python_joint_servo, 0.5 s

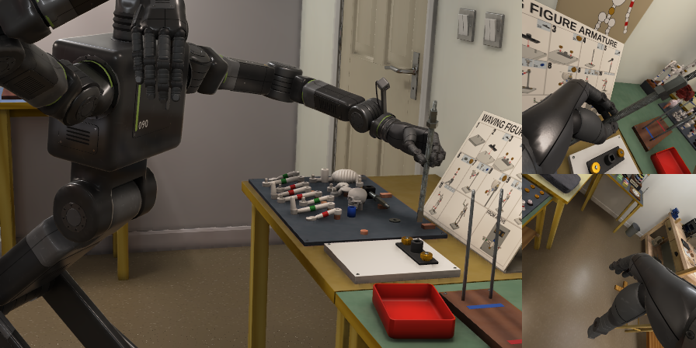R joints 157 67 -114 101 -102 115 -103, 407 -457 429, 0 0 -100, 50 -86 0, 96, tips 15 -12 123, 21 106 124, 4 106 125, -13 107 122, -28 104 102. L joints 66 70 -70 97 63 -11 93, 613 290 194, 43 -83 -37, -89 -46 1, 6, tips 14 -36 124, 24 -56 126, 6 -57 125, -10 -43 56, -22 -42 51. Torso joints 229. Base. Camera 1025 -1500 617, -40 88 -25, 91 42 3
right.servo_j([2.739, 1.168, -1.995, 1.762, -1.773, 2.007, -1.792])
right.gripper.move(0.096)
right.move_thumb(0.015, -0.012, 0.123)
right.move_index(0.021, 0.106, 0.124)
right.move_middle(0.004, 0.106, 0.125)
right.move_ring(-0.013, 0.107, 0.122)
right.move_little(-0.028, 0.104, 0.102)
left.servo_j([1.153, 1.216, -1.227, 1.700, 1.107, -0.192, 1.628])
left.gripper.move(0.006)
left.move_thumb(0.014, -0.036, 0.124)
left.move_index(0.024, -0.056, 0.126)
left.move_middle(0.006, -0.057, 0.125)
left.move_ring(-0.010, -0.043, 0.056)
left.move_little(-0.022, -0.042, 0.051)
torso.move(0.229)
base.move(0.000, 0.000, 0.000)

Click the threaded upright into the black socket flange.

right.servo_j([2.739, 1.169, -1.995, 1.763, -1.773, 2.007, -1.792])
left.servo_j([0.621, 0.836, -0.525, 1.848, 0.290, -0.445, 2.183])
left.gripper.move(0.000)
left.move_thumb(0.021, -0.064, 0.112)
left.move_index(0.020, -0.039, 0.119)
left.move_middle(0.005, -0.045, 0.118)
left.move_little(-0.021, -0.041, 0.052)
